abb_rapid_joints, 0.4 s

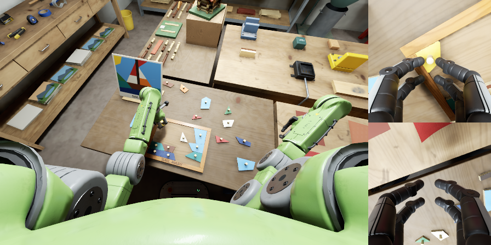R joints 48 -6 63 49 129 135 -65, 382 -531 109, 0 0 -100, -83 55 0, 17, tips 18 -17 146, 18 17 147, -18 17 146, -18 -17 146. L joints -7 -22 76 39 37 -114 89, 484 150 42, 0 0 -100, -70 -71 -1, 17, tips 18 17 146, 18 -16 146, -18 -16 146, -18 16 146. Torso joints 810. Base. Head 0 62. Camera 98 -2 778, 47 0 -88, 0 -100 0
T_ROB_R: MoveAbsJ [47.9,-5.8,63.5,48.8,129.5,135.3,-64.9], vmax, fine, tool0;
T_ROB_R: g_MoveTo 17.4;
T_ROB_R: Set_thumb [18.4,-16.7,146.5];
T_ROB_R: Set_index [18.4,16.7,146.6];
T_ROB_R: Set_middle [-18.4,17.2,146.5];
T_ROB_R: Set_ring [-18.4,-17.1,146.2];
T_ROB_L: MoveAbsJ [-6.7,-21.6,76.3,38.5,37.3,-113.7,89.4], vmax, fine, tool0;
T_ROB_L: g_MoveTo 17.1;
T_ROB_L: Set_thumb [18.2,16.8,146.2];
T_ROB_L: Set_index [18.4,-16.4,146.2];
T_ROB_L: Set_middle [-18.4,-16.1,146.0];
T_ROB_L: Set_ring [-18.4,16.1,146.2];
Set_torso [810.0];
Set_base [0.0,0.0,0.0];
Set_head [0.3,62.0];

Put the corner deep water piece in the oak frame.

T_ROB_R: MoveAbsJ [38.3,-25.3,71.4,59.9,130.0,134.3,-78.1], vmax, fine, tool0;
T_ROB_R: Set_thumb [18.4,-16.3,146.4];
T_ROB_R: Set_index [18.4,17.1,146.1];
T_ROB_R: Set_middle [-18.4,17.3,146.4];
T_ROB_R: Set_ring [-18.4,-16.4,146.2];
T_ROB_L: MoveAbsJ [-0.1,-27.1,83.5,40.8,40.7,-119.9,88.5], vmax, fine, tool0;
T_ROB_L: g_MoveTo 17.3;
T_ROB_L: Set_thumb [18.2,16.6,146.2];
T_ROB_L: Set_middle [-18.4,-15.6,146.0];
T_ROB_L: Set_ring [-18.4,15.7,146.2];
Set_base [0.1,0.0,0.0];
Set_head [0.4,61.8];
